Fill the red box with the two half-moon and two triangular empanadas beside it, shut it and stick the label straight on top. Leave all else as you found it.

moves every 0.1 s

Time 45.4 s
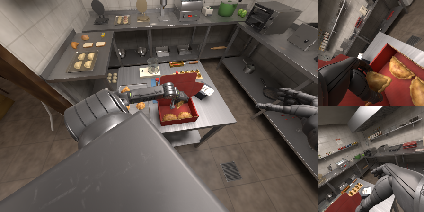C557 R577561293459545579588497548081t513490603i518589604m503590605r489590602l476588586e614569188 L538650354498597524402502481060t511497604i518426606m503423605r490429602l477428591e444606323 E550556

hold
L508498500
hold
hold
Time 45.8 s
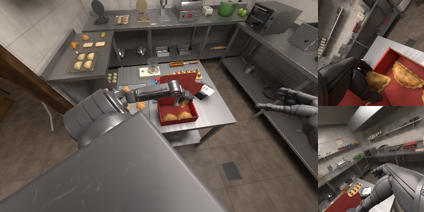C557 R577561293459545579588497548081t513490603i518589604m503590605r489590602l476588586e614569188 L544650355500597524401503488060t511497604i518426606m503423605r490429602l477428591e449607325 E550556

hold
L499519503
L499538508
L497552512
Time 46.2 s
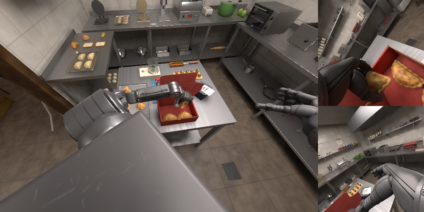C557 R577561293459545579588497548081t513490603i518589604m503590605r489590602l476588586e614569188 L544655356500597524401503488060t511497604i518426606m503423605r490429602l477428591e450608324 E550556

L497553513
L497549509
L498543505
L498533501
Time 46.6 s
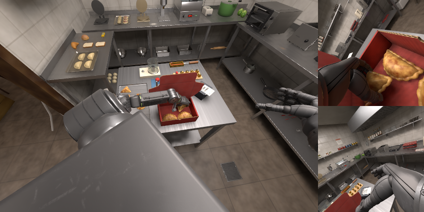C557 R577561293459545579588497548081t513490603i518589604m503590605r489590602l476588586e614569188 L544671360500597524401503488060t512497604i518426606m503423605r490429602l477428591e453612322 E550556

L499523500
L499513499
hold
L499501499501500500500
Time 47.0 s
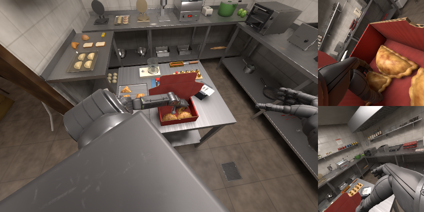C557 R577561293459545579588497548081t513490603i518589604m503590605r489590602l476588586e614569188 L544679360500597524401503488060t512497604i518426606m503423605r490429602l477428591e455613320 E550556

hold
hold
hold
L500498499t500497500i499502500m501502500
L500495500t501500500i500499500m500499500
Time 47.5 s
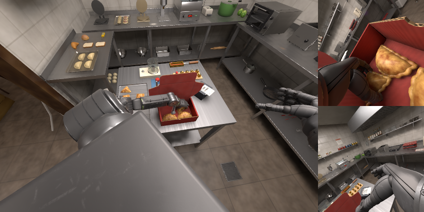C557 R577561293459545579588497548081t513490603i518589604m503590605r489590602l476588586e614569188 L543679360500597525401503488060t512497604i518426606m503423606r490429602l477428591e455613320 E550556

L500481500t500501500r500499500l500499500
L500465498t500501500i500498500m500498500r500498500l500498500
L500450493t499502500i500498500m500498500r500497500l500497500
L499443487t500506500i500493500m500493500r500489500l500493498
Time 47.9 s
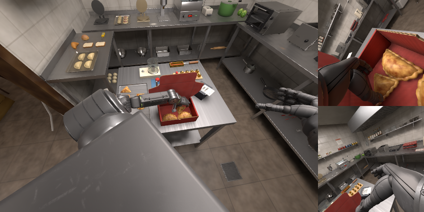C557 R577561293459545579588497548081t513490603i518589604m503590605r489590602l476588586e614569188 L544669360500597525401503488064t512499604i518424606m503421606r490428602l477426591e452611322 E550556

L491442484500497500500t500508500i500491500m500493500r500486500l500490497
L480447483500494500500i500492500r500490500
L462463484499489500500t501503500r500495500
L446479486499485500500l500497499e452485487
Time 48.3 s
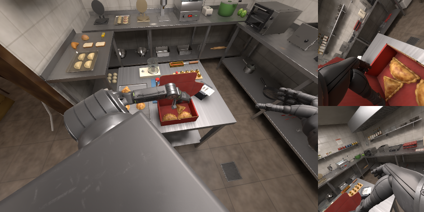C557 R577561293459545579588497548081t513490603i518589604m503590605r489590602l476588586e614569188 L540653355499597525401503484080t512507604i518414605m503415606r490415602l477417588e443606323 E550556

L436492487500482500500
L431498488500481500500
L430500488500481501500
L431501488500481501500
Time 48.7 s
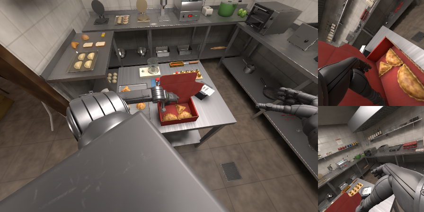C557 R578561293459545579588497548081t513490603i518589604m503590605r489590602l476588586e614569188 L517650351494597523408504462080t513507604i518415606m503415606r490414603l477415588e425600315 E550556

L431501488500481501500
L431502489500480501500
L429504490500480501500
L429505491500480501500
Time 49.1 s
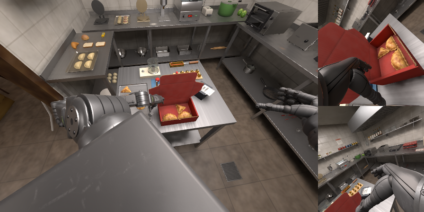C557 R578561293459545579588497548081t513490603i518589604m503590605r489590602l476588586e614569188 L497650347490597521417504445080t513507604i518415606m503415606r490414603l477416588e410594300 E550556

L429508496501480501500
L430510504501479501500e484494442
L434513517501479501500e497508448
L439515528500479501500e505516462
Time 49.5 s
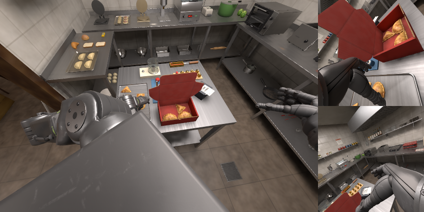C557 R578561293459545579588497548081t513490603i518589604m503590605r489590602l476588586e614569188 L472653348485597518434504425080t513507604i518415606m503415606r490414603l477416588e404591281 E550556

L446515539500480501500e509518485
L452513547500480501500
L458510553500481501500
L461508555500481501500
